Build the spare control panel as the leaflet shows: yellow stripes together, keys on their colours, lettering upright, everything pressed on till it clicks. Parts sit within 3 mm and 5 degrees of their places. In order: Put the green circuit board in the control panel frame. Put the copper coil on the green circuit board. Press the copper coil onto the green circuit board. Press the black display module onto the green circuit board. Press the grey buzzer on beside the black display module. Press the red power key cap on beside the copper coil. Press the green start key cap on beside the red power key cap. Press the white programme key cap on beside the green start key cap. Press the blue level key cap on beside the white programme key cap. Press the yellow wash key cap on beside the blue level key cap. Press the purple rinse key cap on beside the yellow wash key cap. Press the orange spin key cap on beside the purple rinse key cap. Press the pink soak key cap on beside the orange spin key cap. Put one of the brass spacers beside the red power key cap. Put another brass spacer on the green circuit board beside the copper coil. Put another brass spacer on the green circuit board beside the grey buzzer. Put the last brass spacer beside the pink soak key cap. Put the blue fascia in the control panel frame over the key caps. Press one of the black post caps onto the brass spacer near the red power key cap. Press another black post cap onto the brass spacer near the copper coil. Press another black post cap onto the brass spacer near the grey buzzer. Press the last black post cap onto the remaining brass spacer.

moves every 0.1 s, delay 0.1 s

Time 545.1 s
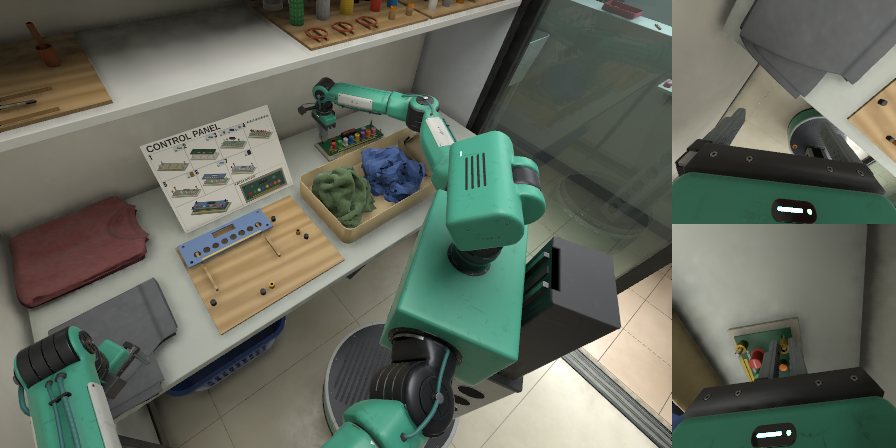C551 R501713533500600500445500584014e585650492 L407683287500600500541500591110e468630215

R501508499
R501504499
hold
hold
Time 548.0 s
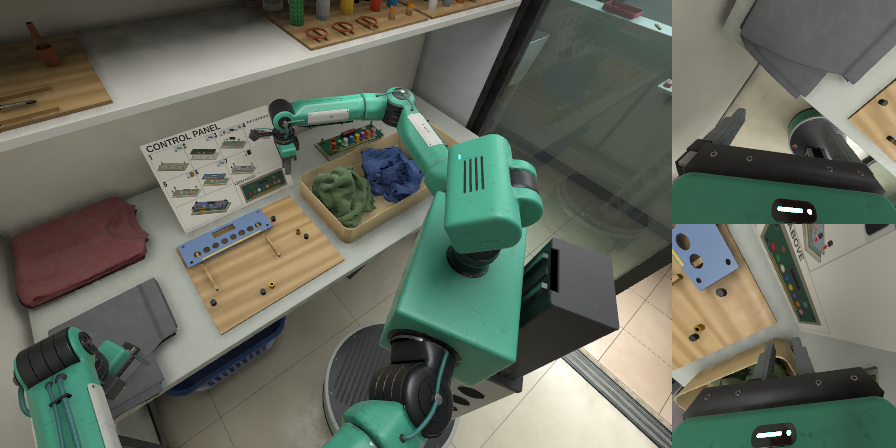C551 R470694460500600500465500594026e561642486 L407683287500600500541500591110e468631215

R509511446500503501500
R513514448499504500500
R516516449499504500500
R519518450499504500500
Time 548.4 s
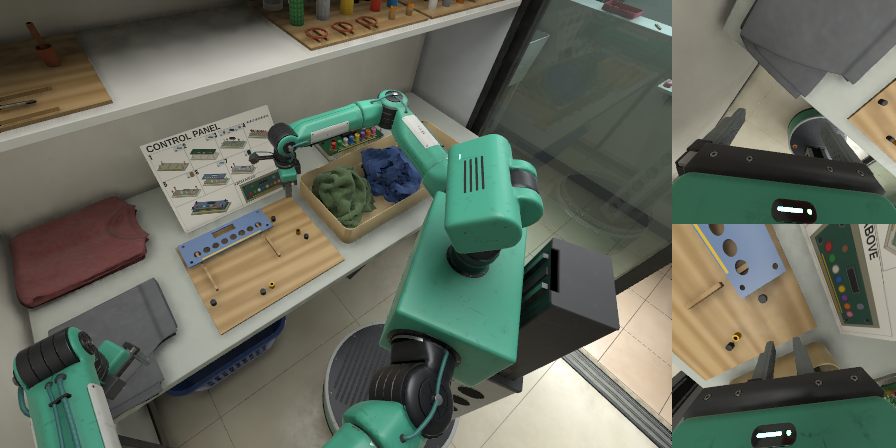C551 R474699438500600500470500596026e556644484 L407683287500600500541500591110e468631215

R520520453500504500500e487507495
R519522456500504500500e484508493
R516523465499503500500e487507494
R510523478499502500500e491510496
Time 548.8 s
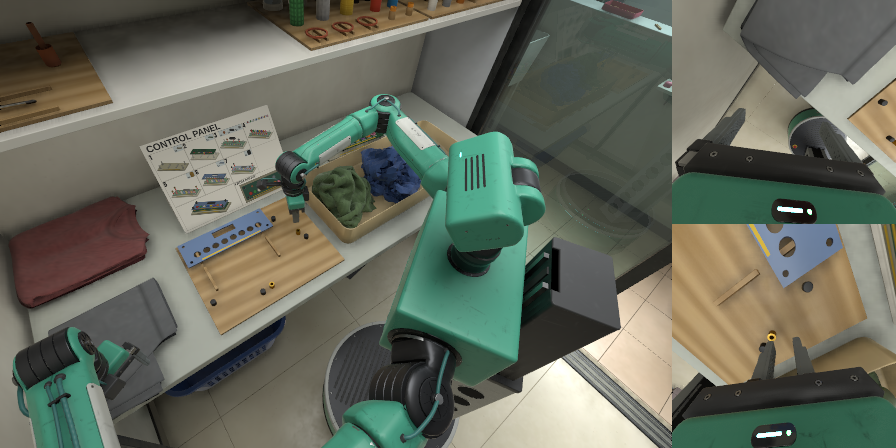C551 R481708419500600501476499597026e551646482 L407683286500600500541500591110e468630215

R505516491
hold
R502501500
hold
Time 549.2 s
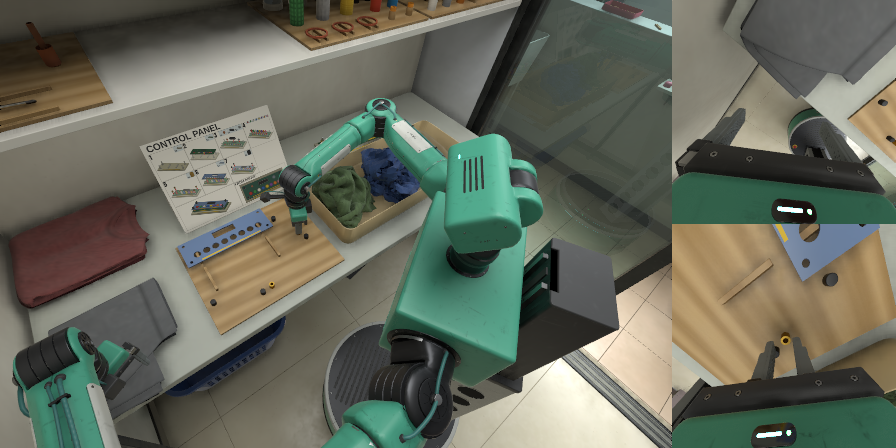C551 R483714415500600500477500597026e548649481 L407684287500600500541500591110e468631215

hold
hold
hold
R501499502
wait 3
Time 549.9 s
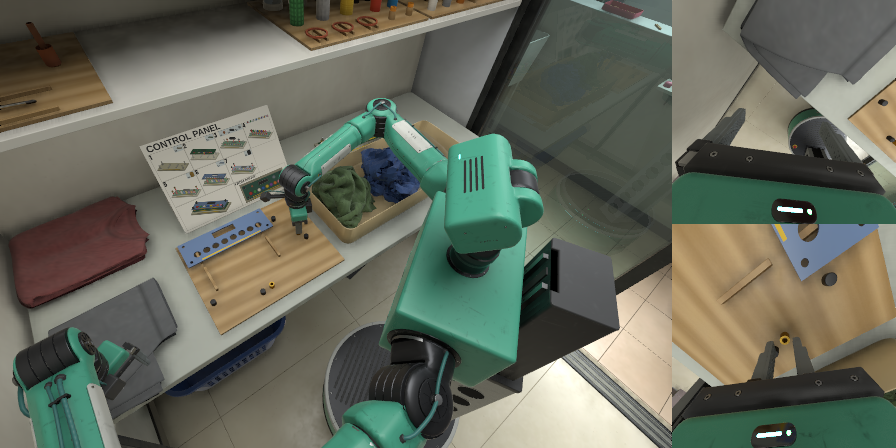C551 R483714415500600500477500597026e548649481 L407683286500600500541500591110e468631215

R501505501
R501511502
R502514501
R501513501
R501510500
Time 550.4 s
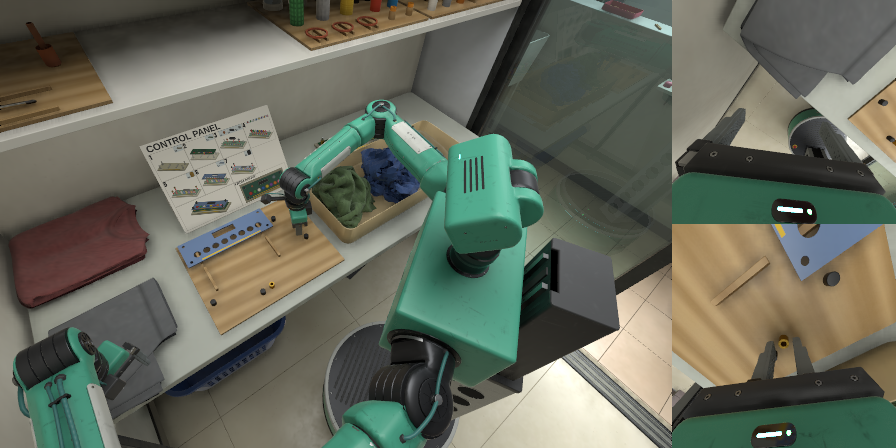C551 R483718416500600500477500597026e549651481 L407684286500600500541500591110e468631215

R501506500
hold
hold
R501499500500500500474
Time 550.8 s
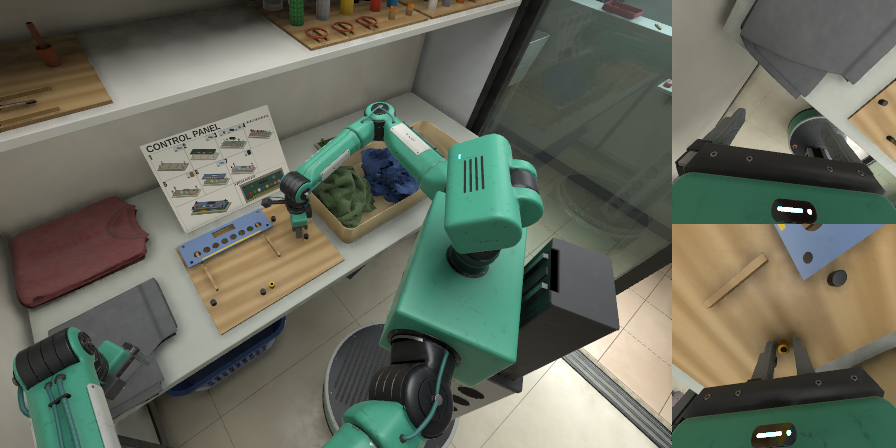C551 R483721416500600500477500597026e548653481 L407684286500600500541500591110e468631215

hold
hold
hold
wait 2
R501487500
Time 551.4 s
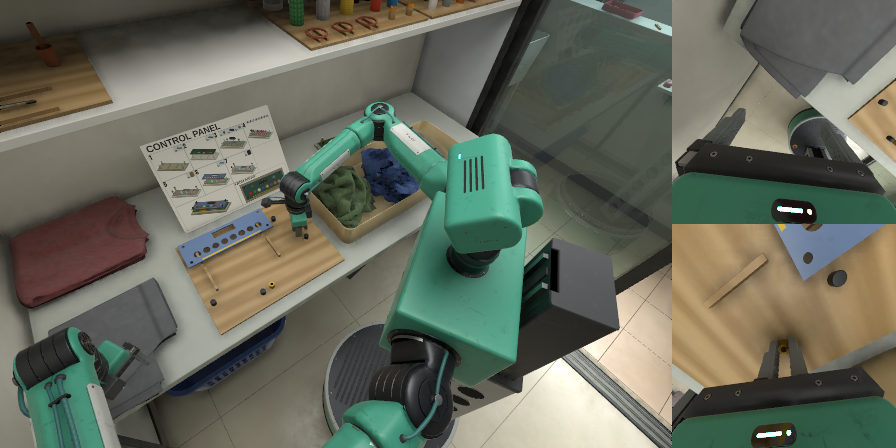C551 R483721416500600500477500597015e548653481 L407684286500600500541500591110e468631215

R501473501
R501457503
R501449506500498500500
R500446515500497500500e509475503
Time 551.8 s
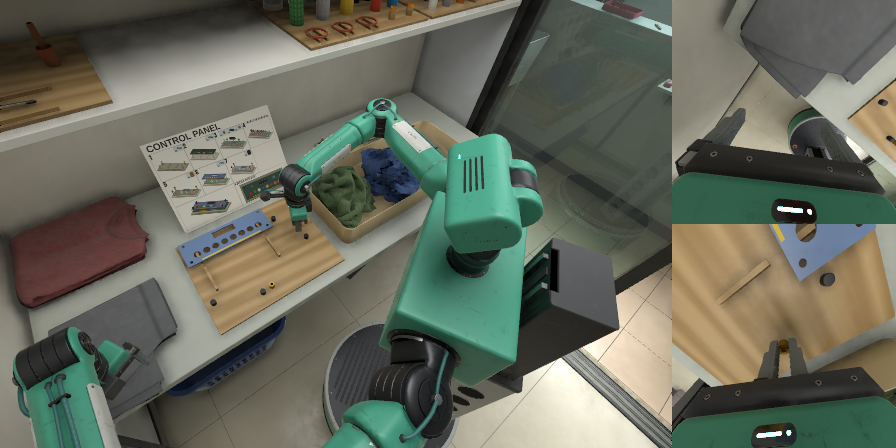C551 R483711416500600500477500597015e549649481 L407684286500600500541500591110e468631215

R498451525500497500500e514477505
R497463539500497500500
R497477550500497500500
R496490556500497500500
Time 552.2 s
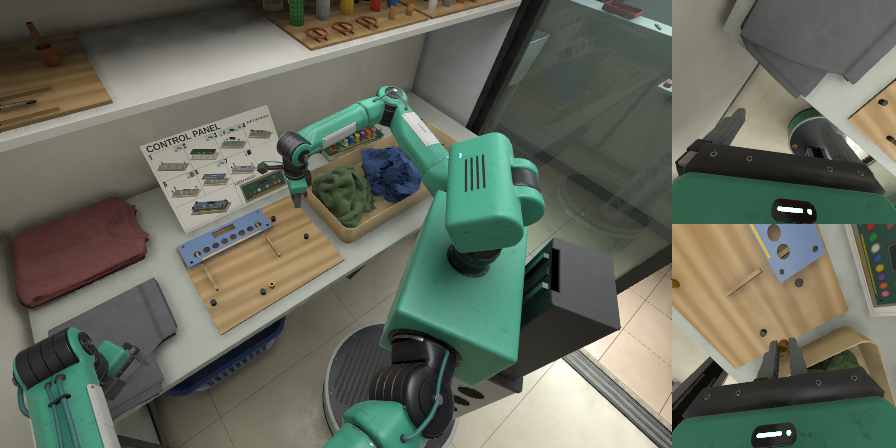C551 R482691426500600500473500596015e555640484 L407684286500600500541500591110e468631215

R496496558500497500500
R497499558501497500500
R499499558501498500500
R502500558501497500500e518501505
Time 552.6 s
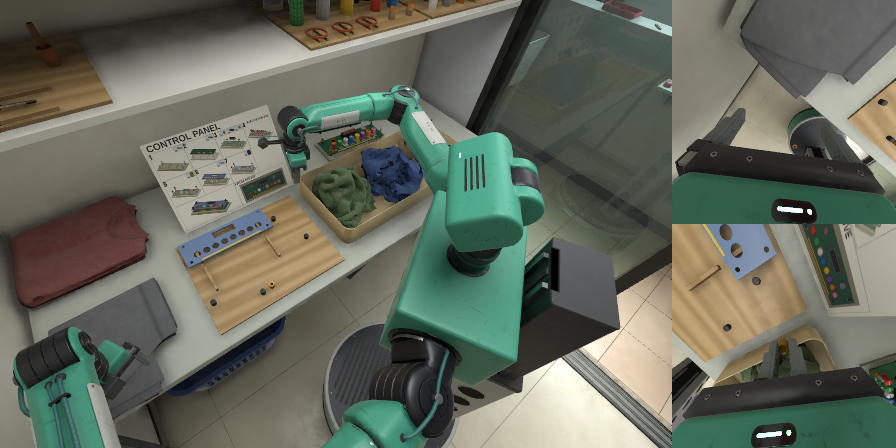C551 R480689450500600500468501595015e565641487 L407683287500600500541500591110e468631215

R506500558500497500500e517499504
R510499558500497501500
R514499556501497501500
R519499555501497500500
